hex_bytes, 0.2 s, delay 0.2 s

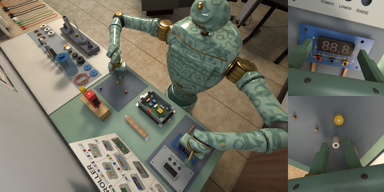R -168 722 586, 0 100 1, -100 0 -1, 28. L 219 711 101, 0 100 -1, -71 1 70, 86. Base. Camera 1616, 0 86 51, 100 0 0

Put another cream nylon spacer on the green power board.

7FD7F9807800800800FFF800800800800800800380800800800
